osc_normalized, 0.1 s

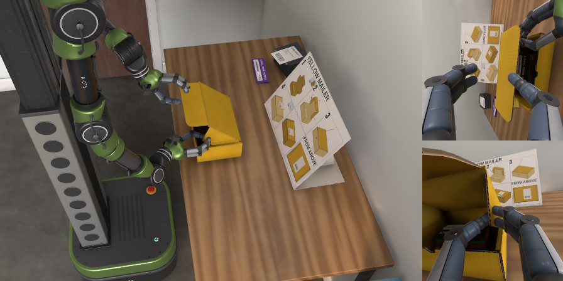R 388 -98 115, 98 18 1, 18 -98 -7, 0, tips 0 -8 144, 12 7 145, -12 8 146. L 318 11 246, 85 -35 -40, -42 1 -91, 50, tips 0 34 145, 12 -33 147, -12 -33 147. Base. Camera 230 -1137 1445, 10 61 -79, 99 -16 0

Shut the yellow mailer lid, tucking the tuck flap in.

[0.000, 0.000, 0.000, 0.000, 0.000, 0.000, 1.00, 0.000, 0.000, 0.000, 0.000, 0.000, 0.000, 0.000, 0.000, 0.000, 0.058, 0.003, 0.002, -0.014, 0.076, -0.017, 0.14, 0.000, 0.000, 0.000, 0.000, 0.000, 0.000, 0.000, 0.000, 0.000, 0.000, 0.000, 0.000]
